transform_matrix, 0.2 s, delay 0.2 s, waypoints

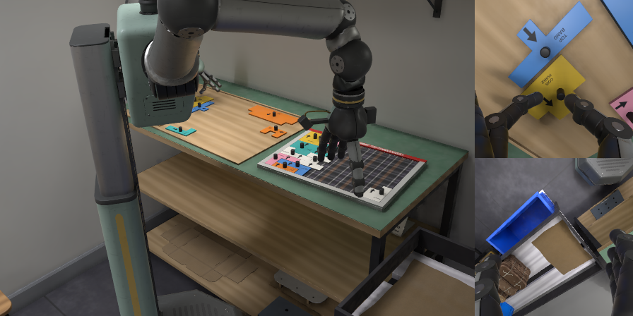R 382 -498 340, 0 0 -100, 0 100 0, 126, tips 0 -75 145, 23 74 147, 0 74 147, -23 74 147. L 217 757 71, 1 -1 -100, -97 25 -1, 25, tips 0 22 145, 23 -98 133, 0 -21 147, -23 -102 129. Base. Camera 13 -1349 873, 15 86 -48, 98 -20 -5
right matrix: -1.000 0.000 -0.001 0.382 0.000 1.000 0.001 -0.498 0.001 0.001 -1.000 0.340; gripper: 0.126; thumb: 0.000 -0.075 0.145; index: 0.023 0.074 0.147; middle: 0.000 0.074 0.147; ring: -0.023 0.074 0.147
left matrix: -0.250 -0.968 0.008 0.217 -0.968 0.250 -0.012 0.757 0.009 -0.010 -1.000 0.071; gripper: 0.025; thumb: 0.000 0.022 0.145; index: 0.023 -0.098 0.133; middle: 0.000 -0.021 0.147; ring: -0.023 -0.102 0.129
base: 0.000 0.000 0.000

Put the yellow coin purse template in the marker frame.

right matrix: -1.000 0.000 0.000 0.382 0.000 1.000 0.001 -0.498 0.000 0.001 -1.000 0.340
left matrix: -0.249 -0.968 0.005 0.209 -0.968 0.249 -0.004 0.773 0.003 -0.006 -1.000 0.061; gripper: 0.026; index: 0.023 -0.102 0.129; ring: -0.023 -0.102 0.130
